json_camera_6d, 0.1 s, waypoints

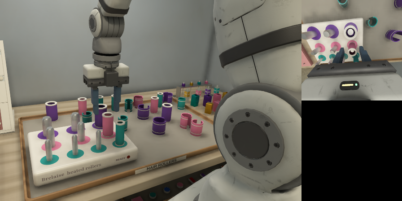R -124 21 634, -8 93 36, 87 -12 49, 48. Camera 376, 7 -93 -35
{"arm": {"position": [-0.124, 0.021, 0.634], "rotation": [-0.493, -0.352, 0.795, 0.866, -0.118, 0.485], "gripper": 0.048}}

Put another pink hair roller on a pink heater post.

{"arm": {"position": [-0.173, -0.019, 0.704], "rotation": [-0.501, -0.345, 0.793, 0.862, -0.122, 0.492], "gripper": 0.048}}
